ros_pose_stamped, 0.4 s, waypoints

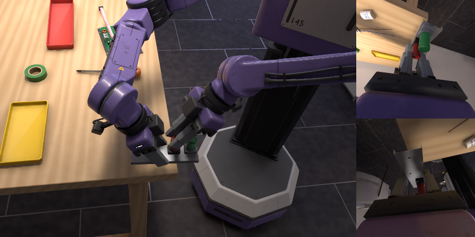R 557 -240 87, -23 41 -88, -87 -50 0, 43. L 535 -217 130, 39 -43 -81, 73 68 -1, 21. Camera 942 -84 711, -61 -20 -77, -41 91 9
right_pose: {position: {x: 0.5575, y: -0.2405, z: 0.0867}, orientation: {x: -0.839, y: 0.487, z: 0.210, w: 0.121}}
right_gripper: {position: 0.0432}
left_pose: {position: {x: 0.5353, y: -0.2174, z: 0.1299}, orientation: {x: 0.379, y: 0.873, z: -0.128, w: 0.277}}
left_gripper: {position: 0.0205}

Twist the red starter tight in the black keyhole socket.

right_pose: {position: {x: 0.5573, y: -0.2404, z: 0.0873}, orientation: {x: -0.840, y: 0.485, z: 0.212, w: 0.121}}
right_gripper: {position: 0.0333}
left_pose: {position: {x: 0.5350, y: -0.2181, z: 0.1307}, orientation: {x: 0.439, y: 0.845, z: -0.146, w: 0.267}}
left_gripper: {position: 0.0180}
